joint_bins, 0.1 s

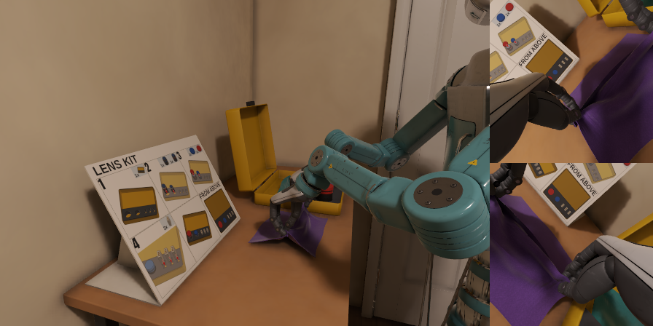R joints 41 13 -51 98 9 -82 44, 517 -45 51, 0 0 -100, 99 15 0, 0, tips 15 31 124, 20 48 123, 5 45 125. L joints 49 38 -61 105 28 -68 48, 523 153 50, 0 0 -100, -98 21 0, 0, tips 18 -48 122, 21 -59 124, 4 -46 125. Torso joints 300. Base. Camera 374 864 407, 34 -91 -24, -94 -35 0

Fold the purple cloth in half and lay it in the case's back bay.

128 128 128 128 128 127 128 0 128 128 128 128 128 128 128 128 128 128 128 128 128 128 127 128 0 128 128 128 128 128 128 128 128 128 128 128 128 128
